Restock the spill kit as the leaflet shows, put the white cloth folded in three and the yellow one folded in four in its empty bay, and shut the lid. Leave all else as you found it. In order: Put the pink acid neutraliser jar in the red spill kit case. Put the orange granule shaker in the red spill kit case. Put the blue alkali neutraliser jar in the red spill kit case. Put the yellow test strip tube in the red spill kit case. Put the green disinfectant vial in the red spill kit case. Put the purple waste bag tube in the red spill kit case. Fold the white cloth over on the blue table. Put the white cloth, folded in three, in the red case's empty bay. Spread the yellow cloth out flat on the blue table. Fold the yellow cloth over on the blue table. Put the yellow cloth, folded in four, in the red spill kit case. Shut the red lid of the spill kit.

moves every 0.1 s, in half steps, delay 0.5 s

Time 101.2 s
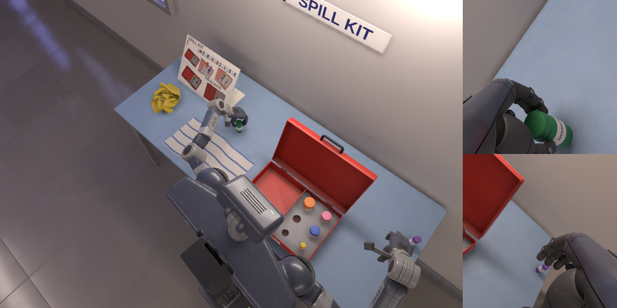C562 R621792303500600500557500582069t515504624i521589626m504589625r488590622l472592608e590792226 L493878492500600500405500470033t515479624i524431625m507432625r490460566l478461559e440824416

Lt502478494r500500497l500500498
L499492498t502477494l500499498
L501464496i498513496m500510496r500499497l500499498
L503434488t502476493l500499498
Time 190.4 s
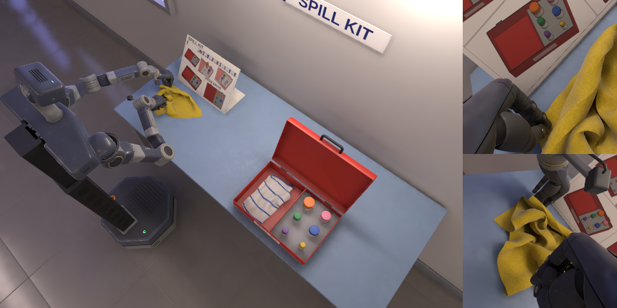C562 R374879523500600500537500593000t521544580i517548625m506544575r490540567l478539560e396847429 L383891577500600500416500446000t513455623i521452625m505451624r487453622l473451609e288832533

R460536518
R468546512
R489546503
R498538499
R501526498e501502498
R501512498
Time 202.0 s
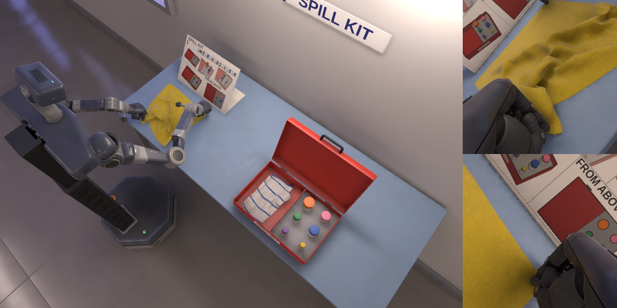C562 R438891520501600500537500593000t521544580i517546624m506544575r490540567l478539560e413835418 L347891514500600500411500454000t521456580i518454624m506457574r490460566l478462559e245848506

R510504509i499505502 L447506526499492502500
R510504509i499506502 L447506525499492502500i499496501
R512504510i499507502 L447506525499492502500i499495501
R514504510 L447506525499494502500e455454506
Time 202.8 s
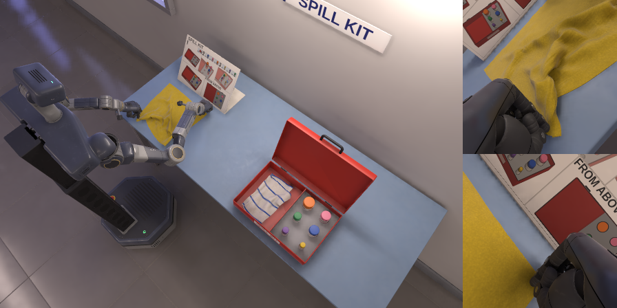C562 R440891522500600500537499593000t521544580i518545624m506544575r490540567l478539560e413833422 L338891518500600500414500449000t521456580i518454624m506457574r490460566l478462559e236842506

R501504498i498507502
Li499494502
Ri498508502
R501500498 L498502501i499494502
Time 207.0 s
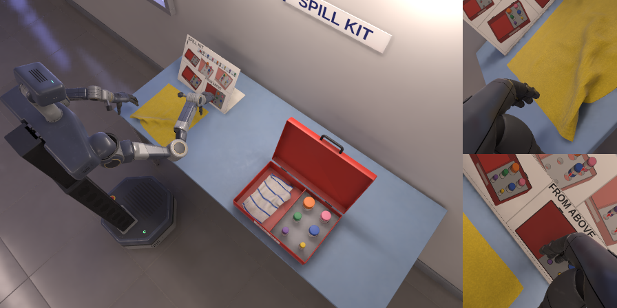C562 R443877525501600500538500593096t515489623i521602625m504605625r488604622l472602603e417826424 L328877523500600499416500446096t515512623i521395624m504394626r488393622l472396602e227828512

R432496441500514500500i500499500m500499500r500497500e479532459 L568496555502492499500t500499500i500501500m500501500r500501500l500505501
R432496441499514502500t500508500i500498500m500497500 L568496553502492499500t500494500i500503500m500502500r500501500l500501500
R440498448498512501500t500501500i500499500m500499500 L560494546501494498500t501483499i500509500m500507500r500501500
R467498470498508501500i500497500m500499500 L532496526502496499500t500499500i500499500m500500501
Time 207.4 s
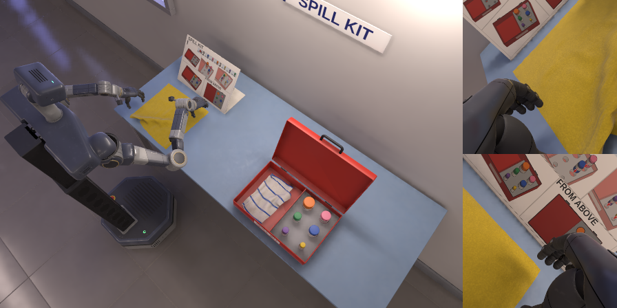C562 R430876514500600500546500589067t516507624i521591625m504588625r488588622l472588609e416832414 L341876534500600500419500442069t515496624i521414625m504410625r488409622l472405607e239832520

R488500490 L509498507502498499500m500500501
Lm500499500
hold
hold
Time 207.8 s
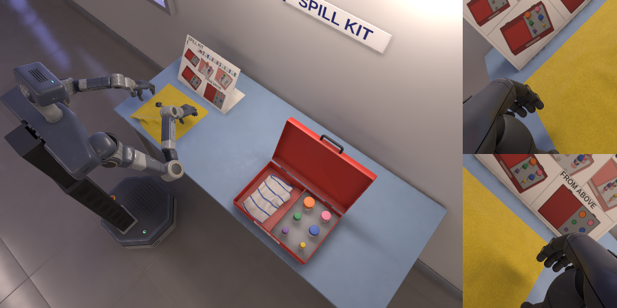C562 R416875502500600501556499583058t515512624i521586625m504585625r488585622l472587609e411840404 L357876546500600500422500437059t515490624i521418625m504414625r488414622l472413609e256833530

hold
R501500498
R501500498
hold
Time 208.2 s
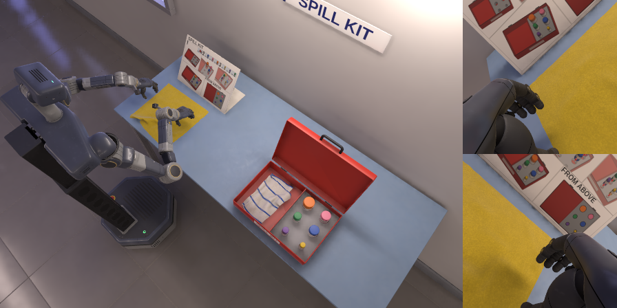C562 R413875500500600500558500582059t515510624i521584625m504585625r488585622l472587609e409843402 L360875548500600500423500436060t515490624i521416625m504415626r488415622l472413609e260832531

hold
R498522499500498500500t500501500i500499500r500498500l500498500 L496522499t500498500i500501500r500502500l500502500
R498546499501496498500t500507500i500496500m500498500 L495546496500498500500t500493500i500503500m500502500e497514489
R498552499501496498500t500501500i500498500m500497500 L493552496t500499500i500502500l500502500e498516487
R500546500t500507500i500496500 L494546498t500494500i500503500m500502500
R498538499500498500500t500498500i500501500m500499500 L499538498500500500500t500502500i501500500
R499528498e495504496 L499530498i500499500
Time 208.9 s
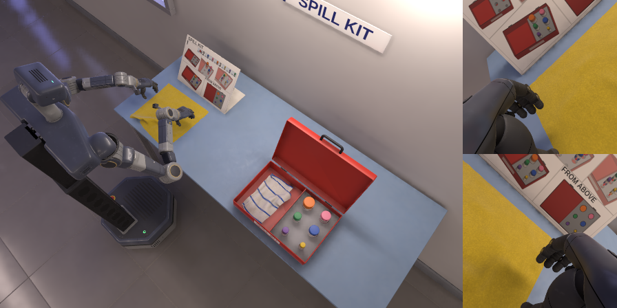C562 R413876500500600500558500582059t515510624i521584625m504585625r488585622l472587609e409842402 L359875548500600500423501436060t515490624i521416625m504416625r488415622l472413609e260832531

R501522498e497500497 L499522498i500499500
R501514498e496502499 L498516499
R499506498e498502499
R499506498t500499500e500502500
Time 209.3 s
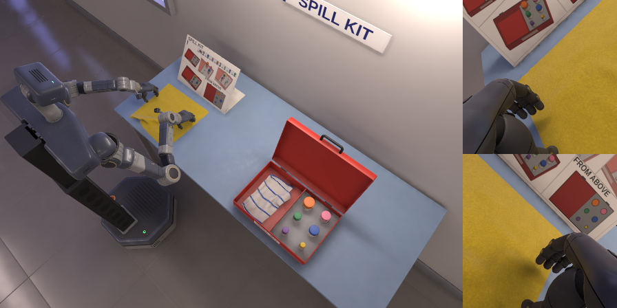C562 R413887500500600500555500583051t515515624i521580625m504582625r488583622l472585609e405846400 L358887548500600500424500436053t515485625i521419625m504417625r488417622l472415609e259837528

Lt500501500
hold
Lt500501500
Lt500501500
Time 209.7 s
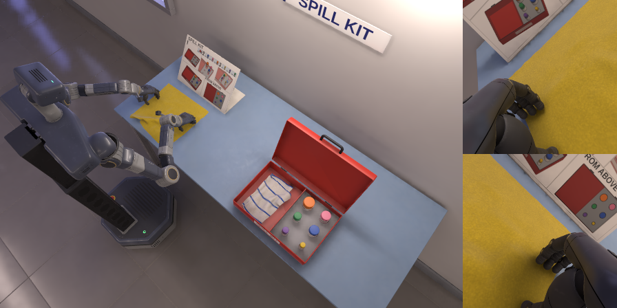C562 R413891500500600500555500584055t515512624i521582625m504582625r488583622l472585609e404847399 L359891548500600500423501436056t515488624i521418625m504418625r488417622l472415609e259838526

Rt500504500i500496500m500496500r500496500l500494500 Lt500496500i500504500m500504500r500504500l500505500
R499504498t500505500i500495500m500495500r499495500l500493500 Lt500495500i500505500m500505500r500505500l500506500
Ri500495500r499495500l501493500 Li500505500r500505500l500506500
Rt500505500i500495500m500495500r500495500l501493500 Lt500495500i500505500m500505500r500505500l500506500
Ri500495500m500496500r500495500l500494500 Li500505500m500505500r500505500l500506500
Rt500504500i500495500m500496500r500495500l500494500 Lt500496500i500505500r500505500l500506500
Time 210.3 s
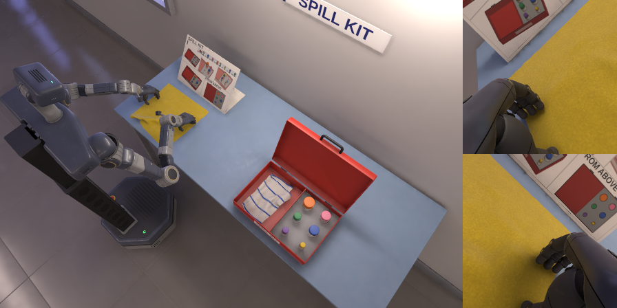C562 R413891500500600500555500584055t515512624i521582625m504582625r488583622l472585609e404847399 L359891548500600500423500436056t515488624i521418625m504418625r488417622l472415609e259838527

Rt500505500i500495500m500496500r500494500l500495500 Lt500495500i500505500m500504500r500505500l500505500
Ri500495500m500496500r500494500l500495500 Li500505500m500504500r500505500l500505500
Rt500505500i500495500m500496500r500494500l500495500 Lt500495500i500505500m500504500r500505500l500505500
Rt500505500i500495500m500496500r500494500l500495500 Lt501495500i500505500m500504500r500505500l500505500
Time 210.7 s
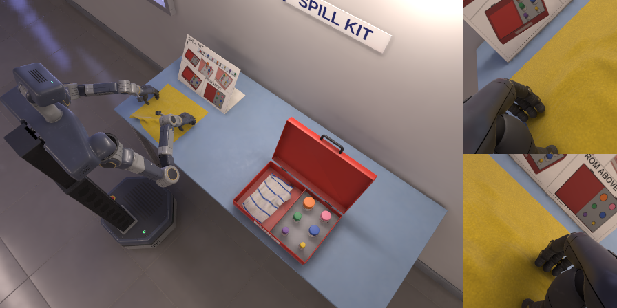C562 R413891500500600500555500584047t515515624i521577625m504577625r487577622l473576609e404847400 L358891548500600500423500436048t515486624i521423625m504423625r488423622l472423609e259838527

Rt500505500i500495500m500496500r500494500l500495500 Lt501494500i500505500m500504500r500505500l501505500
Rt500506500i500495500m500496500r500494500l500496500 Lt501494500i500505500m500504500r500505500l501505500
Rt500506500i500495500m500496500r500494500l500496500 Lt500494500i500505500m500504500r500505500l500505500
Rt500506500i500495500m500496500r500494500l500496500 Lt500494500i500505500m500504500r500505500l500505500
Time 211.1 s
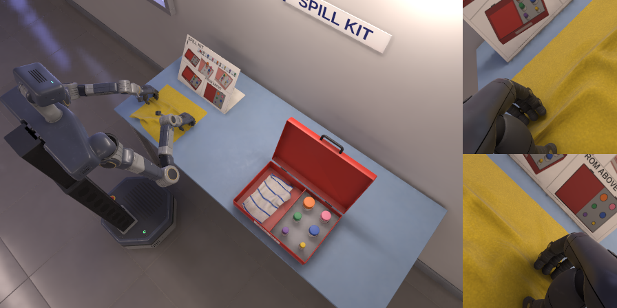C562 R413891500500600500555500584039t515518624i521571625m504571625r487570622l472568609e404847400 L358891548500600500423500436039t514483624i521429625m504429625r488429622l472430609e259838527

Rt500507500i500494500m500496501r500494500l500496500 Lt500494500i500506500m500504500r500506500l500505500
Rt500507500i500494500m500496501r500494500l500496500 Lt500494500i500506500m500504500r500506500l500505500
Rt500507500i500494500m500495500r500494500l500495500 Lt500493500i500506500m500504501r500506500l500505500
Rt501507500i500494500m500494500r500494500l500495500 Lt500493500i500506500m500504501r500506500l500505500
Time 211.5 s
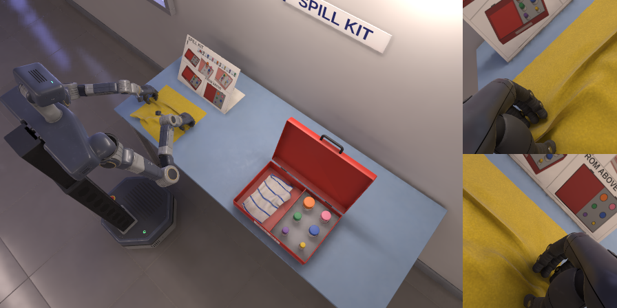C562 R413891500500600500555500584030t515521625i521566625m504566625r487562622l472562609e404847400 L358891548500600500423500436030t515479624i521435625m504434625r488435622l473437609e259838527

Rt501507500i500493500m500494500r500494499l501495500 Lt501493500i500506500m500505500r500506500l500505500
Rt501508499i500493499m500494499l501495500 Lt501493499i500507499m500506499r500506500l500505500
Rt500509499i500493498m500494499 Lt500493500i500507499m500506500r500505499
Rt500508499m500495500 Lt500494500m500505500
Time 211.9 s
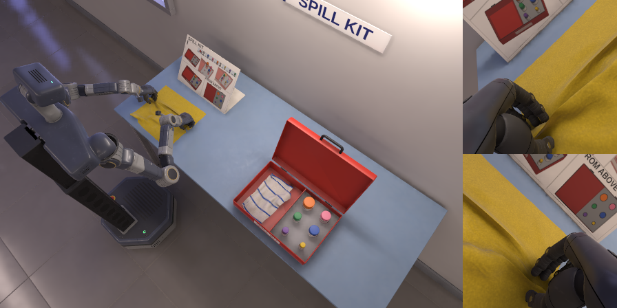C562 R413891500500600500555500584016t514528625i521558626m504561626r487554622l472557609e404847400 L358891548500600500423500436017t515473625i521442626m504440625r488443622l472444609e259838527

Rt500502499m500495500 Lt500496500m500505500
Rt500504499i500498500m500497500 Lm500502499
Rt502518494i499493497m500497497 Lt502482494i498510496m500505497
Rt503531488i499486494m501494496 Lt504469486i497517492m500508495
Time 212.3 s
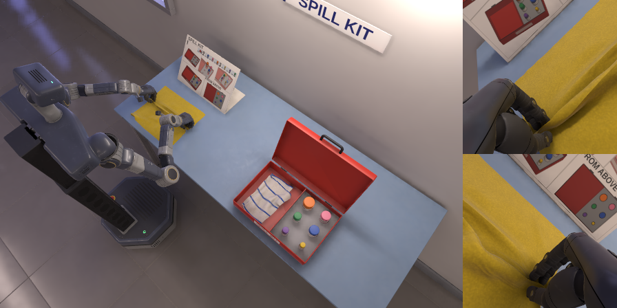C562 R413891500500600500555500584005t515533625i521552626m504554626r487548621l472551609e405847400 L359891548500600500423500436004t515466625i521448626m504445625r488450622l472449609e259838527

Rt505540480i498481490m501491494 Lt505460479i497522489m501511494
Rt505540480m501490495
Ri495482491 Lt505462480
hold
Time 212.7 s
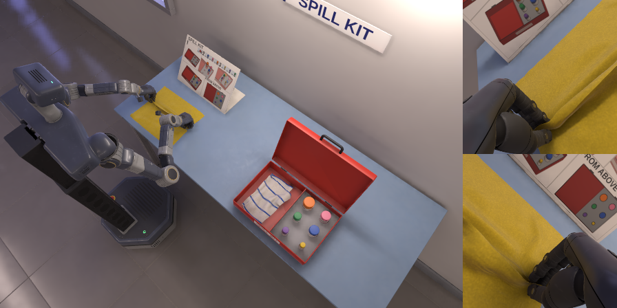C562 R413891500500600500555500584000t515534625i521550625m504550626r487547621l473549609e404847400 L359891548500600500423501436000t515464625i522450625m504449626r488453621l472451609e259838527

hold
R501506498i497479490
Rm502488494
Rt506538480
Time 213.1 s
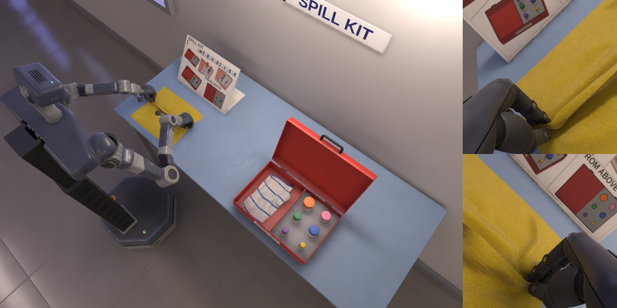C562 R413891500500600500555500584000t514538625i522549625m503551625r487547621l473549609e404847400 L358891548500600500423500436000t515462625i522450626m506449625r488453621l472451609e259838527

hold
R499506498 L499504498
R498490499 L499488498
R496468499 L501466498
R498452499 L501450496
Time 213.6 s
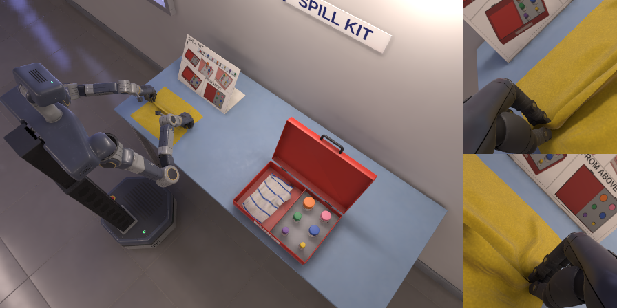C562 R413891500500600500555500584000t514538625i521549625m504551626r487547621l473549609e404847400 L358891548500600500423500436000t515462625i522450626m507449625r488453621l472451609e259838527

R496448499 L499448496
R496464499e515486506 L499464496
Re510490503
hold
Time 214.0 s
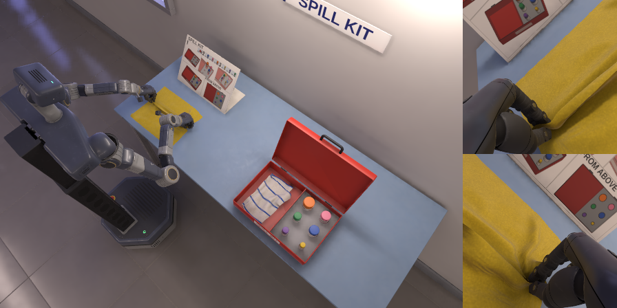C562 R413890500500600500555500583000t514538625i521549625m508552626r487547621l473549609e405846400 L358890547500600500424500436000t515462625i522450626m507449625r488453621l472451609e259838527

hold
R499498498
hold
R500486500 L502486501
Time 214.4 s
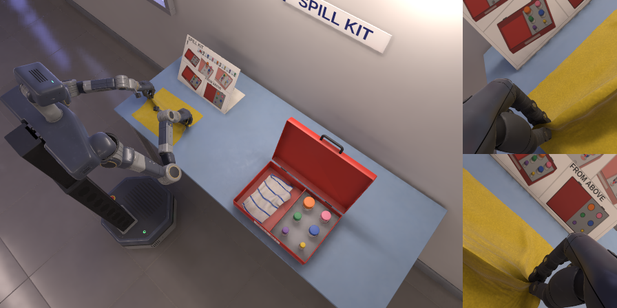C562 R413880500500600500555500583000t514538625i521549625m508552626r487547621l473549609e408844401 L359880547500600500424500436000t515462625i522450626m507449625r488453621l472451609e259835529

R507456506 L510456509e514474525
R511430512502502501500 L514430516e521460535
R513422514 L516420517500502500500e523456536
R513422514500502500500 L518420518
